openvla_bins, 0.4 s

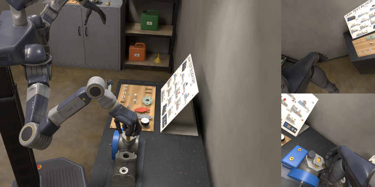R -53 154 1058, -3 83 55, 99 10 -9, 40, tips 15 18 123, 24 74 126, 6 72 125, -10 40 62, -21 39 59. L -282 -437 1616, -4 84 55, -95 14 -29, 96, tips 15 12 123, 21 -106 124, 4 -106 125, -13 -107 122, -28 -104 102. Base. Camera 887, 4 -84 -55

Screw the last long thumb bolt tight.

129 129 128 128 128 128 100 129 133 128 128 127 128 128 127 129 128 128 130 128 128 128 129 128 128 128 128 128 255 128 128 128 128 128 128 128 128 128 128 128 128 128 128 128 128 128 128
